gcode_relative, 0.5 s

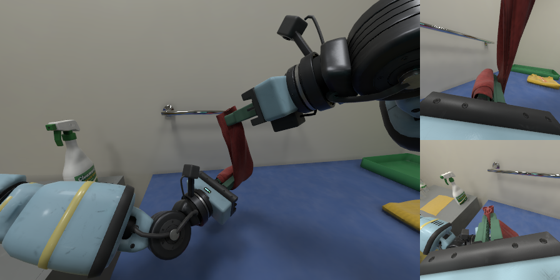R 551 -101 322, 76 49 -43, 57 -81 9, 5. L 600 -130 167, 59 -79 15, -77 -61 -16, 4. Base. Head -8 18. Camera 266 -13 373, 94 -13 -31, -14 -99 0

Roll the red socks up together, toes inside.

T1 G91 G1 X1.1 Y0.3 Z-0.6 A-0.2 B0.3 C0.0 S0.0
T2 G91 G1 X-0.1 Y-0.6 Z0.2 A0.7 B-0.6 C-0.1 S0.0
